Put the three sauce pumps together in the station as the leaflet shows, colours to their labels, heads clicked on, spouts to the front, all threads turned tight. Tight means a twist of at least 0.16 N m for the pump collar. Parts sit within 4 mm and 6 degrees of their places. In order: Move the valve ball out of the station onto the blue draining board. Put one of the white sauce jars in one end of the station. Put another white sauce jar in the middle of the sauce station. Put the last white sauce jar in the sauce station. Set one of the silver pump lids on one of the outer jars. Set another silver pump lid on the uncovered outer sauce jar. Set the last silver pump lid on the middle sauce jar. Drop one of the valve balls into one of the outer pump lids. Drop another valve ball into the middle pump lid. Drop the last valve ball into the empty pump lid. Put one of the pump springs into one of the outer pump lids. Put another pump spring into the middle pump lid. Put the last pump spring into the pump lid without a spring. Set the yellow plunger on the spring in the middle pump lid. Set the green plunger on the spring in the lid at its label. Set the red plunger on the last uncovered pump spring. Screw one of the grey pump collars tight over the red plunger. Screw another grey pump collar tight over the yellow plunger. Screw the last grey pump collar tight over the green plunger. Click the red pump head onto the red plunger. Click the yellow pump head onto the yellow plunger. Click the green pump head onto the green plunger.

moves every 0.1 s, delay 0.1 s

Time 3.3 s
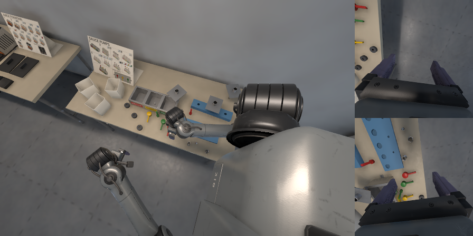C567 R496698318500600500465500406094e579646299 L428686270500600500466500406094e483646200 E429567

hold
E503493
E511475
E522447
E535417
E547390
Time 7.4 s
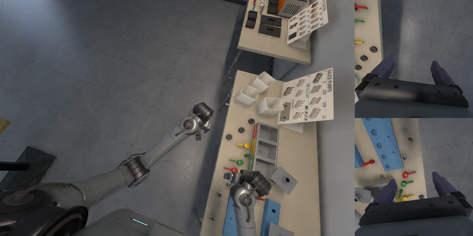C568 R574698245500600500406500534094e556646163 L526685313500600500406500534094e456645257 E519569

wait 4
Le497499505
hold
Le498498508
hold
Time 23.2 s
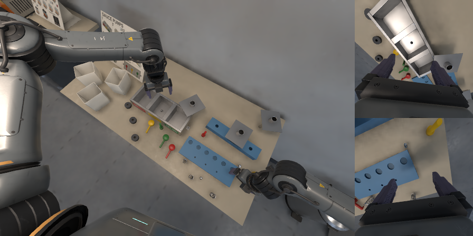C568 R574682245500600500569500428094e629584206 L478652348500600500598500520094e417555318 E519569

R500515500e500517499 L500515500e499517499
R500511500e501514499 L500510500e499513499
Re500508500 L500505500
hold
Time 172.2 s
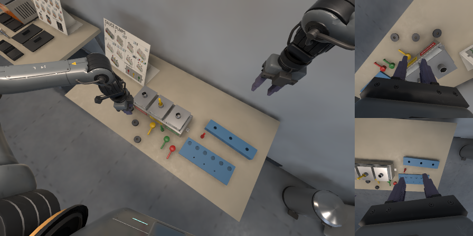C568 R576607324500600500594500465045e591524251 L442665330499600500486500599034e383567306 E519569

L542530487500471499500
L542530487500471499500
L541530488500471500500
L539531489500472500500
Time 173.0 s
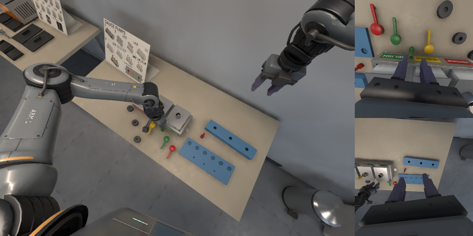C568 R576607324500600500594500465045e591525251 L474692320500600499420500560034e411585316 E519569

hold
hold
hold
hold
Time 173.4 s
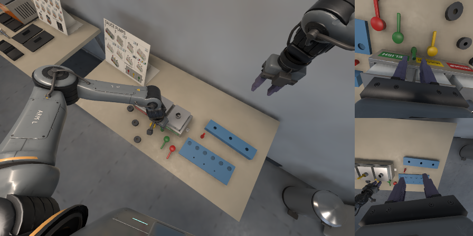C568 R576607324500600501594500465045e592524251 L475693320500600500417500556034e412586316 E519569

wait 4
L501500500
hold
hold
hold
L500508500499500500493
L500516500499500500491
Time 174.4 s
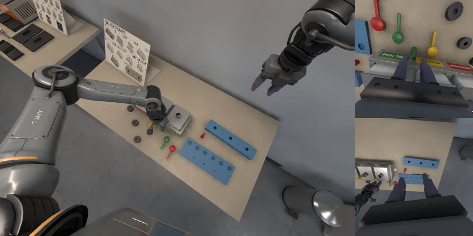C568 R576607324500600501594500465045e592524251 L475694320500600500417500556034e413586316 E519569

L500518499
L500517500
L500515501
L500512500
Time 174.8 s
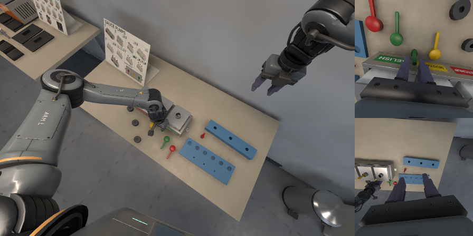C568 R576607324500600501594500465045e592524251 L475701320500600499417500556025e414591315 E519569

L500507500
hold
hold
L500500500500500500481
hold
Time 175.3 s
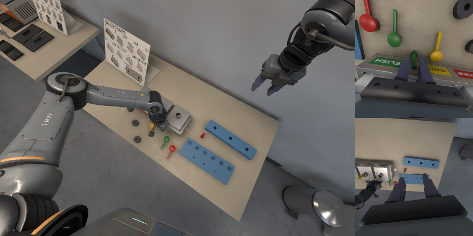C568 R576607324500600501594500465045e592524251 L475704320500600499417500556025e415592315 E519569

hold
hold
hold
hold
hold
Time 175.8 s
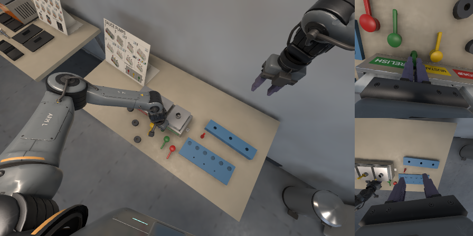C568 R576607324500600501594500465045e592524251 L475704320500600499417500556010e415592315 E519569

hold
L500486500
L500470500e493481504
L500459501
L500452501500500500500
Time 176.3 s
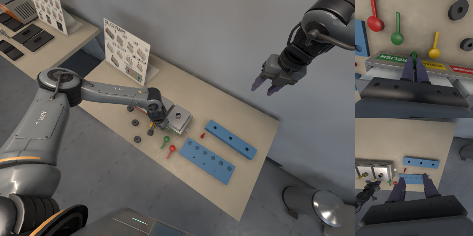C568 R576606324500600501594500465045e592524251 L475692320500600500417500556010e412585316 E519569

L501449500500501500500
L502449501500502500500e493472502
L508451503500506500500e500470503
Re500499499 L514454506500511500500e511464505
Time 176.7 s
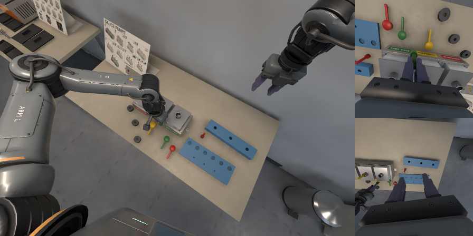C568 R575607324500600501594500465045e592524251 L477670321501600501420500560010e409573317 E519569

L519464507500515501500e520469505
L522475509500517501500e522473505
L523484509499517500500e526475503
L523490510500517500500
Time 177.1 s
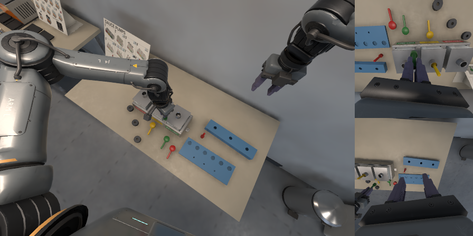C568 R576606324500600501594500465045e591524251 L486658324500600500437500578010e419560319 E519569

L522494510500518500500
L523495510500518499500
L522498510501517499500
L520501509501515500500
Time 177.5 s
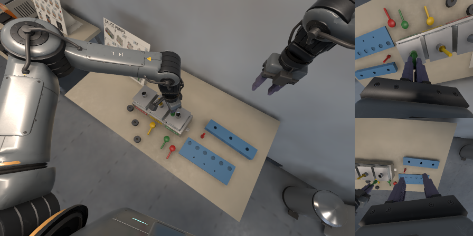C568 R576606324500600501594500465045e591524251 L496655329501600500460500592010e428557320 E519569

L516505506500512500500
L511508504500508500500
L504506502500504500500
L501502501
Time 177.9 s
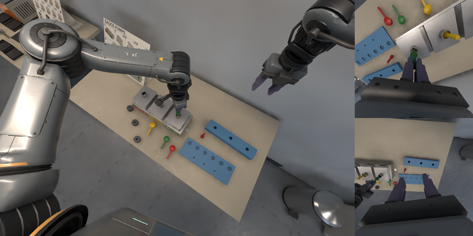C568 R576606324500600501594500465045e591524251 L501657330500600500473500596010e434558320 E519569

hold
hold
hold
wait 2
L500505500
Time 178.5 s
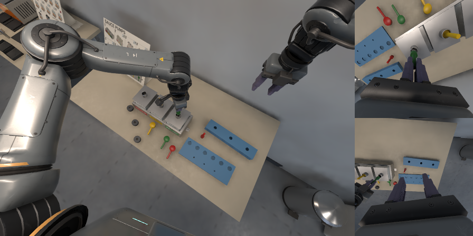C568 R576606324500600501594500465045e591524251 L501657331501600500473500596010e434558320 E519569

L499510500500500501500
L499515500
L500518500e504507501
L500521500
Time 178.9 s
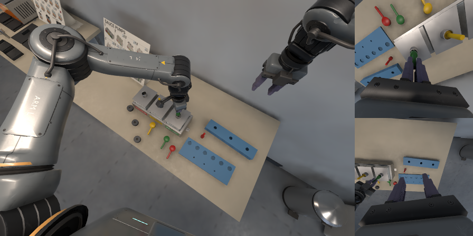C568 R576607324500600501594500465045e591524251 L501664330500600500473500596010e436562320 E519569

L500521500
L500514499
hold
hold
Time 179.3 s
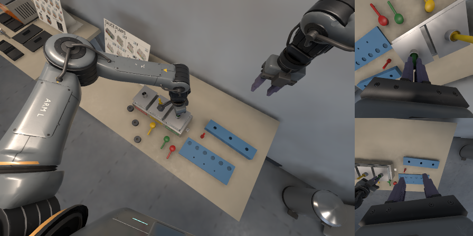C568 R576607324500600501594500465045e592524251 L501671330500600500473500596010e437566320 E519569

L500500500500500500514
L500500500
hold
hold
hold
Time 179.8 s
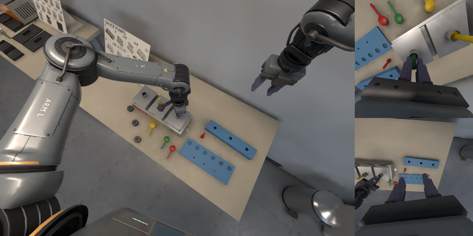C568 R576607324500600501594500465045e592524251 L501671330500600500473500596024e437566320 E519569

hold
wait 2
L500488500
L501476499500500500510
L506470497
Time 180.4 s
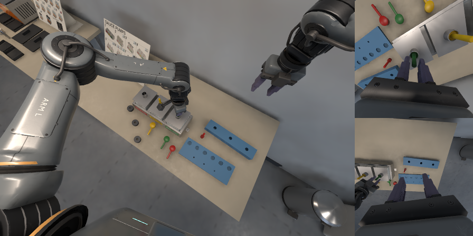C568 R576607324500600501594500465045e592524251 L501665330500600500473500596024e436563320 E519569

L514472492
L527487485500499500500e523492497
L536505480
L539518478
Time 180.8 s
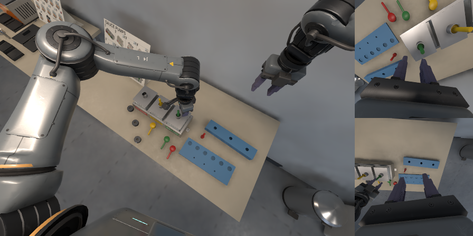C568 R576607324500600500594500465045e591524251 L511659324500600500472500596034e445560319 E519569

L537525479500499500500
L534529481
L532532482
L530535484500499499500e533522487
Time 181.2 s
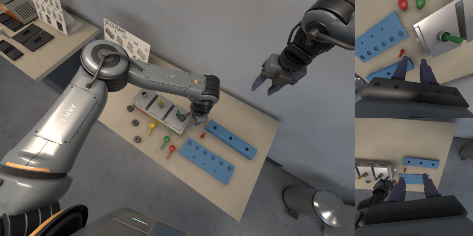C568 R576606324500600501594500465045e591524251 L527671315500600500471500596034e461570314 E519569

L527536485
L524536486
L521534488500499500500
L514527492
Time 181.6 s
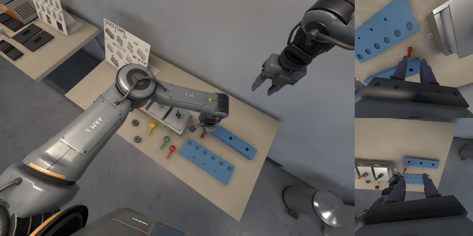C568 R576606324500600500594500465045e591524251 L538687309500600500470500595034e474581307 E519569

L508520496
L503511499
hold
hold
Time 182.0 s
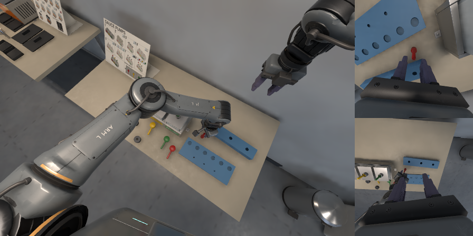C568 R576606324500600501594500465045e591524251 L540693308500600500469500595034e477585304 E519569

hold
hold
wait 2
L500508500501500500493
L500516500501500500491
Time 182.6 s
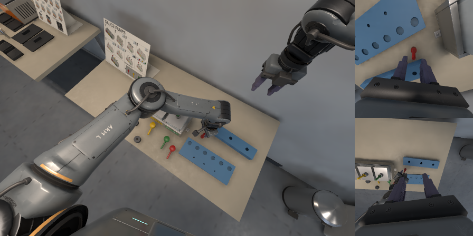C568 R576606324500600501594500465045e591524251 L540694308500600501469499595034e477586304 E519569

L500519499
L500518500
L500515500
L500512500
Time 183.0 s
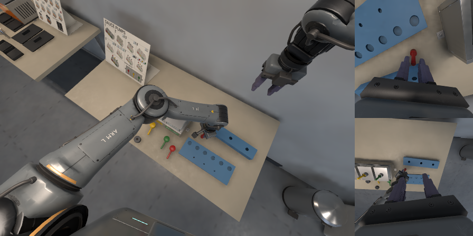C568 R576606324500600501594500465045e591524251 L540702308500600501469499595025e479591301 E519569

L500507500
hold
hold
L500499500500500500481
hold
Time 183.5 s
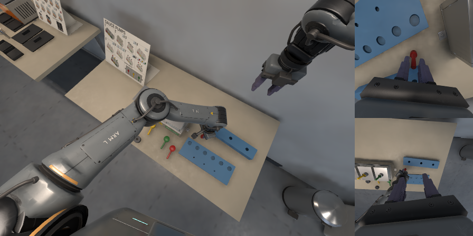C568 R576606324500600501594500465045e591524251 L540704308500600501469499595025e479592300 E519569

hold
hold
hold
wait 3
L500486500e496488506
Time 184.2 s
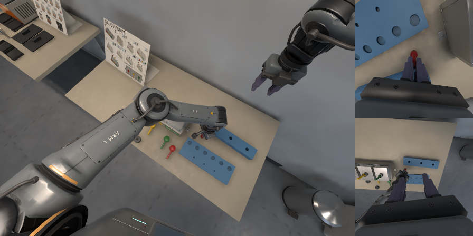C568 R576606324500600501594500465045e591524251 L540703308500600501469499595010e479592300 E519569

L499470501e493477512
L496459505e489471515
L493453508499500500500e485469517
L488454515e480469517
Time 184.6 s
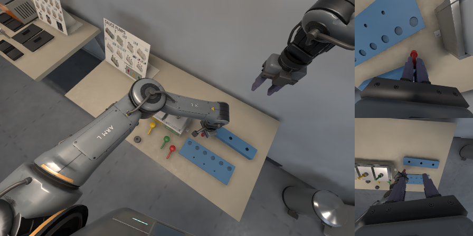C568 R576607324500600501594500465045e591524251 L539690309500600501469499595010e474580307 E519569

L482458522e477471516
L477464528e475474515
L473470532e472479514
L471473534e471480512
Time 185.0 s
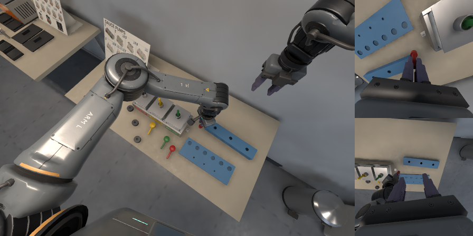C568 R576607324500600501594500465045e591524251 L530672320500600500469500595010e463569314 E519569

L470476535e473480509
L470478537
L469479537
L467481536
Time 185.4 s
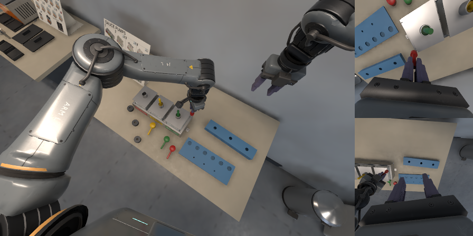C568 R576607324500600501594500465045e592525251 L517662336500600500469500595010e451562318 E519569

L465482535
L462485533
L458489528
L454495521e466492501
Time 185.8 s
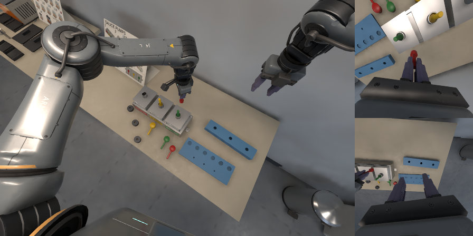C568 R576607324500600501594500465045e592524251 L501655351500600500469500595010e438558319 E519569

L451500515e463494500
L449501513e461495498
L449501513
L449502513
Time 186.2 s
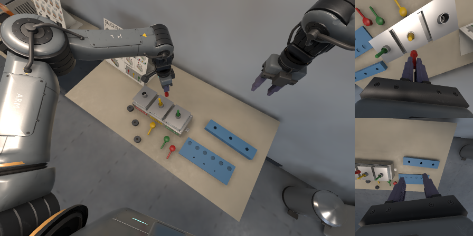C568 R576606324500600501594500465045e591524251 L479653358500600500469500595010e421555319 E519569

L450503513
L452506512
L456509511e478502495
L467511508
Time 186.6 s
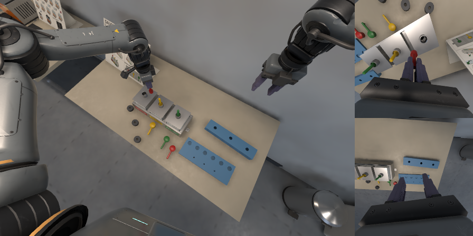C568 R576606324500600501594500465045e591524251 L458655364500600500469500595010e408556316 E519569

L479510505
L490506502
L497502501
hold
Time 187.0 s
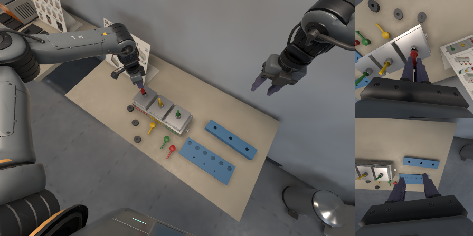C568 R576607324500600501594500465045e591524251 L450659366500600500469500595010e406557316 E519569

hold
hold
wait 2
L501503500
L501508499
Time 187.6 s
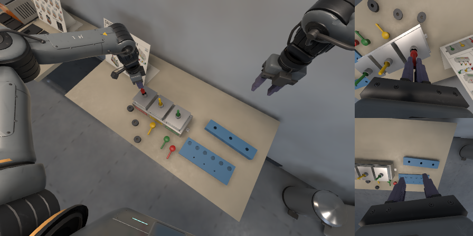C568 R576607324500600501594500465045e591524251 L450660366500600500469500595010e406557316 E519569

L501512499e499512501
L500515500e500515501
L499520500
L500520500
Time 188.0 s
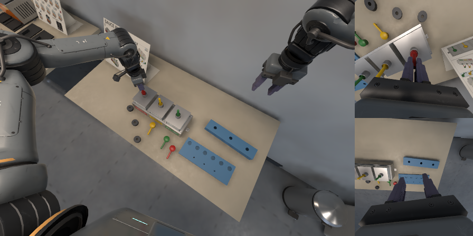C568 R576605324500600500594500465045e591524251 L450665366500600500469500595010e406562317 E519569

L500513500
hold
hold
L500500500500500500514
hold
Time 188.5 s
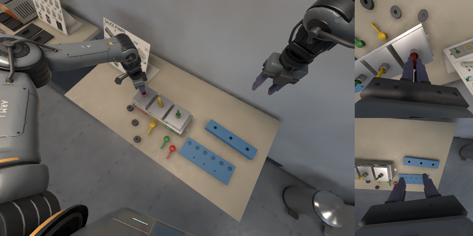C568 R576605324500600501594500465045e591524251 L450669366500600500469500595010e407564317 E519569

hold
hold
hold
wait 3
L500486500
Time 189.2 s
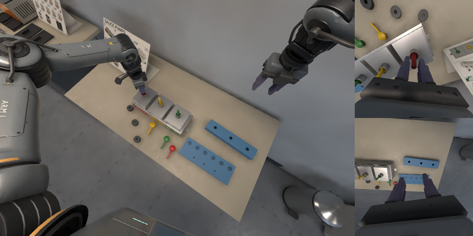C568 R576605324500600501594500465045e591524251 L450669366500600500469500595024e407564317 E519569

L498475500500499500540
L484485498500496500540
L468505493499493500540
L459522490499491500540
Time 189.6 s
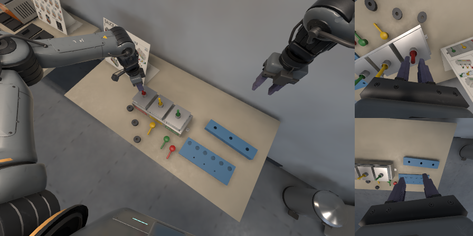C568 R576605324500600501594500465045e591524251 L445663365500600500465500594024e400562314 E519569

L459532490500491500538
L462537491500490500500e480515491
L466541492500490500500
L471545494500491500500
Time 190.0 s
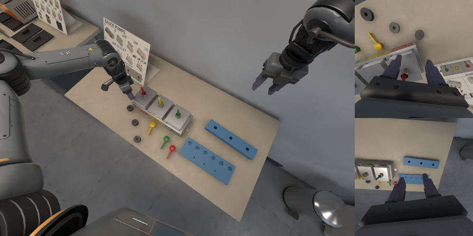C568 R576605324500600501594500465045e591523251 L428677361500600499452501588065e391568311 E519569

L477548495500490501500
L485549496500490501500
L491547498501491500500
L495538499501493500500e512522502
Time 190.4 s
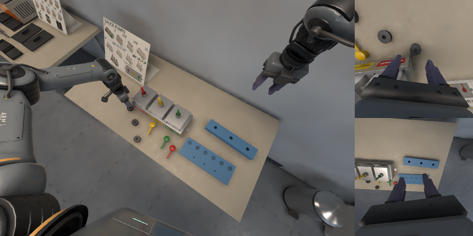C568 R576605324500600501594500465045e591523251 L419698359500600499439501580065e393581310 E519569

L498527499500496500500
L501513501500498500500
hold
L500499500
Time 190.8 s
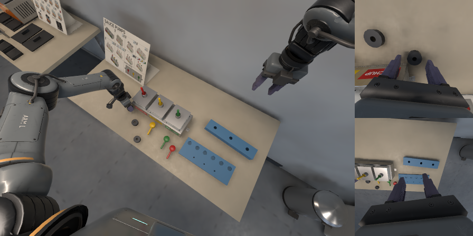C568 R576606324500600501594500465045e591524251 L418708359500600499435500576065e397586311 E519569

hold
L500500500
hold
hold
L500509501501500499493
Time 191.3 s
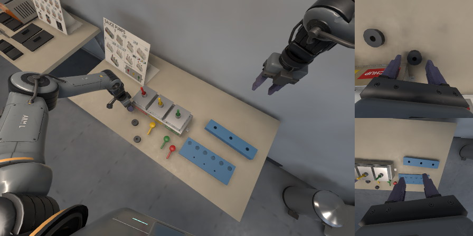C568 R576605324500600501594500465045e591524251 L418708359500600499435500576065e396586311 E519569

L500518502501500499490
L500520501
L500516501
L499509501
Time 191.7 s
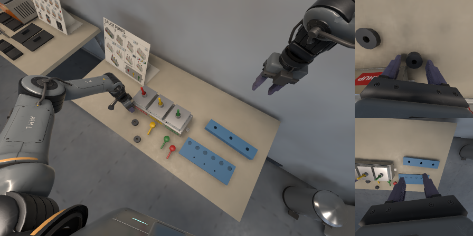C568 R576605324500600501594500465045e591524251 L418715360500600500435500576064e400592311 E519569

hold
hold
L500499500500500500481
hold
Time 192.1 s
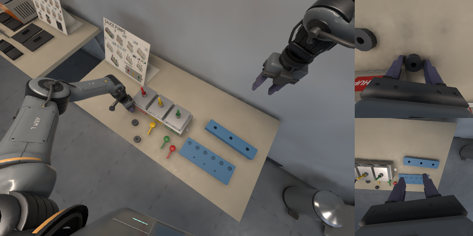C568 R576605324500600501594500465045e591524251 L418717360500600500435500576048e400592311 E519569

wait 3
L500500500500500500490
hold
hold
L500485500
L500469500
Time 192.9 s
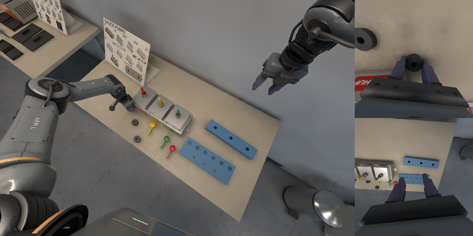C568 R576605324500600500594500465045e591524251 L418714360500600500435500576042e399590311 E519569

L499456501e480469499
L500450500e479465496
L502447500500499500500e481467496
L505446501500498500500
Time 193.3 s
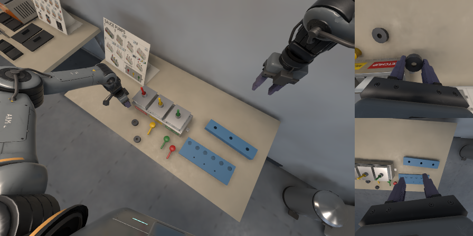C568 R576605324500600501594500465045e591524251 L418693360500600501434500576042e389576309 E519569

L510447502499496500500
L516449505499493500500
L524453507499489500500
L530457509499486501500
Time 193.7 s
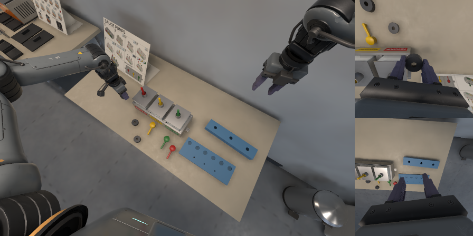C568 R576605324500600501594500465045e591524251 L425670362501600500427500568042e387567308 E519569

L536461510500484501500e520484511
L539466511500483500500e524485512
L540470511500482500500e529488513
L537476510499483500500e530488512
